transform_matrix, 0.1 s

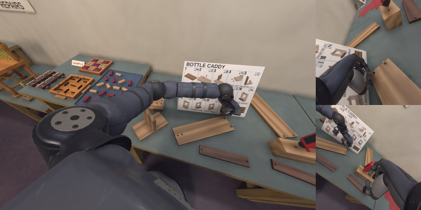R 468 -363 315, 0 0 -100, 87 49 0, 7, tips 18 31 106, 18 62 107, 7 44 74, -10 41 66, -21 39 60. L 632 -35 45, 0 0 -100, -74 67 0, 0, tips 18 -35 106, 19 -53 108, 7 -44 63, -10 -42 56, -22 -42 51. Base. Head 40 51. Camera 109 48 568, 48 41 -77, 64 -77 0
right matrix: -0.487 0.873 0.001 0.468 0.873 0.487 0.003 -0.363 0.002 0.002 -1.000 0.315; gripper: 0.007; thumb: 0.018 0.031 0.106; index: 0.018 0.062 0.107; middle: 0.007 0.044 0.074; ring: -0.010 0.041 0.066; little: -0.021 0.039 0.060
left matrix: -0.672 -0.741 -0.001 0.632 -0.741 0.672 0.003 -0.035 -0.002 0.002 -1.000 0.045; gripper: 0.000; thumb: 0.018 -0.035 0.106; index: 0.019 -0.053 0.108; middle: 0.007 -0.044 0.063; ring: -0.010 -0.042 0.056; little: -0.022 -0.042 0.051
base: 0.000 0.000 0.000
head: 0.699 0.886

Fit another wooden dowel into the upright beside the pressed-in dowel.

right matrix: -0.487 0.873 0.000 0.467 0.873 0.487 0.002 -0.362 0.002 0.001 -1.000 0.315; middle: 0.006 0.044 0.074; ring: -0.010 0.040 0.065; little: -0.021 0.039 0.059
left matrix: -0.672 -0.740 0.005 0.636 -0.740 0.672 0.002 -0.039 -0.005 -0.002 -1.000 0.040; thumb: 0.018 -0.038 0.104; index: 0.020 -0.049 0.105; middle: 0.007 -0.045 0.063; ring: -0.011 -0.042 0.057; little: -0.021 -0.042 0.051
head: 0.697 0.887
